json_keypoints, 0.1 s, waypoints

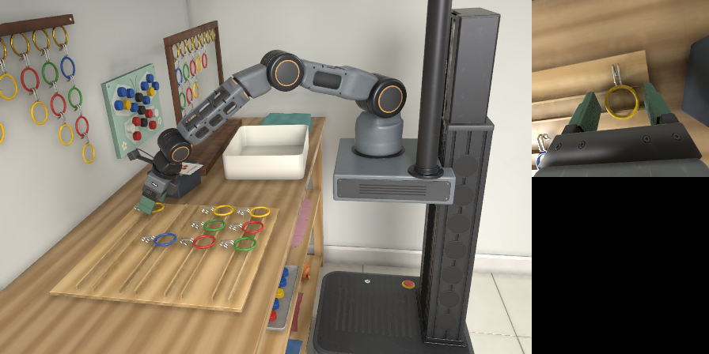R 667 302 41, 49 1 -87, 0 -100 -1, 67. Base. Camera 93 1307 580, 22 -89 -40, -98 -21 -7
{"arm": {"points": [607.8, 301.9, 145.3, 667.0, 346.2, 41.1, 666.9, 258.8, 40.6]}, "base": [0.0, 0.0, 0.000]}

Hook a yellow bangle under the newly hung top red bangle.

{"arm": {"points": [610.4, 301.6, 139.3, 669.9, 344.6, 35.5, 669.9, 260.5, 34.7]}}
